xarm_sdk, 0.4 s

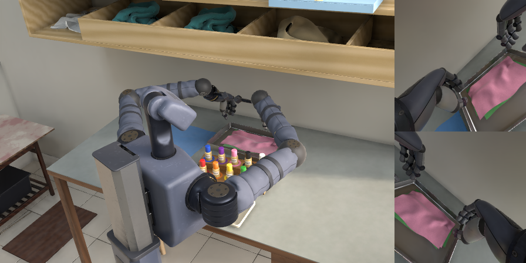R 652 118 147, 9 5 -99, 91 41 10, 20, tips 15 29 124, 21 64 125, 4 64 125, -13 65 122, -28 67 109. L 605 301 147, 11 -1 -99, -99 -9 -10, 20, tips 15 -29 124, 21 -65 126, 4 -64 125, -12 -65 121, -28 -67 109. Base. Camera -564 -994 1128, 52 68 -52, 76 -65 -10
right.set_servo_cartesian([652.2, 117.7, 146.8, 174.0, -0.5, 114.4])
right.set_gripper_position(178)
right.move_thumb(14.9, 29.1, 124.3)
right.move_index(20.7, 64.3, 125.1)
right.move_middle(3.9, 64.2, 125.1)
right.move_ring(-12.6, 65.1, 121.7)
right.move_little(-27.8, 67.1, 108.9)
left.set_servo_cartesian([604.7, 301.1, 146.6, -174.1, -1.4, -84.7])
left.set_gripper_position(181)
left.move_thumb(15.3, -29.1, 124.2)
left.move_index(20.8, -64.7, 125.6)
left.move_middle(4.0, -64.4, 125.4)
left.move_ring(-12.4, -64.9, 121.5)
left.move_little(-27.6, -66.7, 108.9)
base.move(0.0, 0.0, 0.0)

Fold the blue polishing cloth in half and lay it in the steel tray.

right.set_servo_cartesian([631.4, 112.6, 168.4, 178.1, -1.5, 112.8])
right.set_gripper_position(179)
right.move_thumb(14.9, 29.2, 124.3)
right.move_index(20.8, 65.2, 124.9)
right.move_ring(-12.6, 65.2, 121.7)
right.move_little(-27.6, 67.2, 109.1)
left.set_servo_cartesian([583.3, 296.2, 168.3, -177.6, -2.1, -83.7])
left.set_gripper_position(180)
left.move_thumb(15.1, -28.7, 124.3)
left.move_index(20.7, -64.8, 125.6)
left.move_middle(3.6, -64.6, 125.4)
left.move_ring(-12.4, -64.4, 121.5)
left.move_little(-27.5, -66.0, 108.8)
